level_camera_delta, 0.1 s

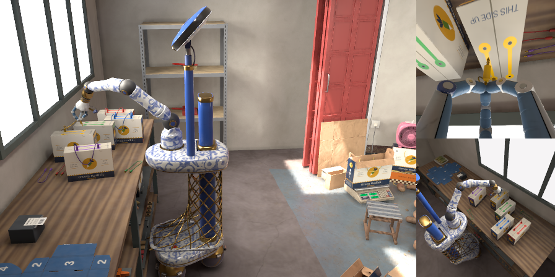R -874 773 2351, -44 90 6, -57 -22 -79, 0, tips 0 -8 133, 7 5 134, -6 3 132. Base. Camera 1039, 0 36 93, 100 1 0

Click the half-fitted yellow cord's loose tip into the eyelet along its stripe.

R505500504500506503500t500504497i494496496m502499498 B500500500
